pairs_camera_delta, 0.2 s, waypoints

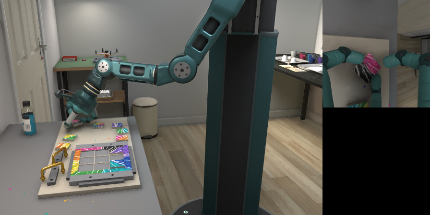R -326 46 1151, -51 59 63, 30 -56 77, 37, tips 0 -31 137, 18 11 134, -25 14 136. Base. Camera 1150, -1 -95 -32

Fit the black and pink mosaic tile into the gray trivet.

position x=+16 y=-2 z=-30 rotation rx=+0.3 ry=-5.7 rz=-0.3 grip=-15 thumb thumb_x=+0 thumb_y=+4 thumb_z=-2 index index_x=-1 index_y=-1 index_z=+0 middle middle_x=+6 middle_y=-3 middle_z=-3 | base forward=+0 left=+0 turn_left=+0.0
